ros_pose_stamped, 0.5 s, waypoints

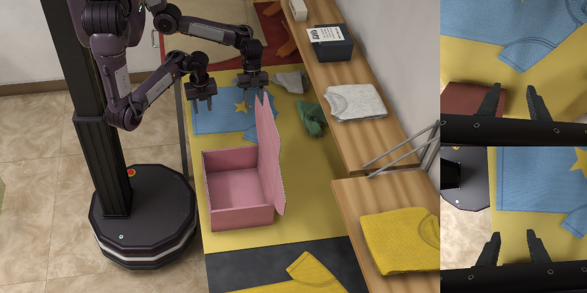R 318 -56 148, 4 -2 -100, 97 24 4, 40. L 508 -23 134, 5 -47 -88, 98 18 -4, 40. Base. Camera 387 -1343 1397, 0 66 -75, 100 0 -1
right_pose: {position: {x: 0.3179, y: -0.0558, z: 0.1479}, orientation: {x: 0.614, y: 0.789, z: 0.008, w: 0.022}}
right_gripper: {position: 0.0400}
left_pose: {position: {x: 0.5081, y: -0.0231, z: 0.1340}, orientation: {x: 0.618, y: 0.748, z: -0.168, w: 0.175}}
left_gripper: {position: 0.0397}
base: {forward: 0.0000, left: 0.0000, turn_left: 0.000}

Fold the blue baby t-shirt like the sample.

right_pose: {position: {x: 0.3065, y: -0.0357, z: 0.1332}, orientation: {x: 0.669, y: 0.743, z: -0.003, w: 0.002}}
left_pose: {position: {x: 0.5094, y: -0.0300, z: 0.1322}, orientation: {x: 0.665, y: 0.700, z: -0.180, w: 0.188}}
base: {forward: 0.0001, left: 0.0000, turn_left: 0.000}
